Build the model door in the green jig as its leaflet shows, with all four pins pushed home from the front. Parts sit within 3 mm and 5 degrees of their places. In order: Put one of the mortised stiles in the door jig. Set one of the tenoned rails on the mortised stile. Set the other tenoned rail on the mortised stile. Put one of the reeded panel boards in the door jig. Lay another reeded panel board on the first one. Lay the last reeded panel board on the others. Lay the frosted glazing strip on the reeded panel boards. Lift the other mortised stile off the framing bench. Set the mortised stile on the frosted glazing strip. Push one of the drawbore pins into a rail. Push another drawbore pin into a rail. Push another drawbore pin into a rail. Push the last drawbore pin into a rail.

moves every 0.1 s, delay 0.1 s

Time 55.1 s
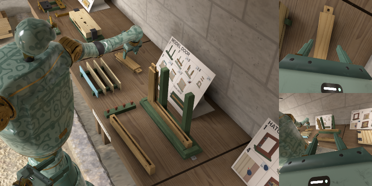C541 R437727429558515580581500442054e346753407 L483817710479594528581500559078e442761647

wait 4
L500500499
hold
hold
L500500500
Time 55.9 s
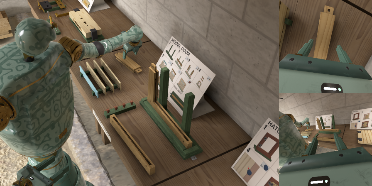C541 R437727429558515580581500442054e346753407 L483817710479594528581500559078e442762646

hold
L499499501
L495494503499499500500
L490492505
L490501505500499501500
L491514505500499501500
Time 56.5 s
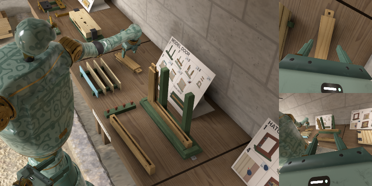C541 R437727429558515580581500442054e346753407 L481815711479594527580501560078e441761647

L493523506
L494527507500499500500
L495527507
L495524506
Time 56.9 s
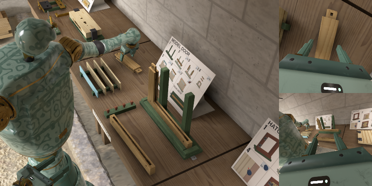C541 R437727429558515580581500442054e346753407 L478825714478594526579502561078e442761647

L496518504
L498511503500500500460
L499506502500500500460
L500501501500501500460
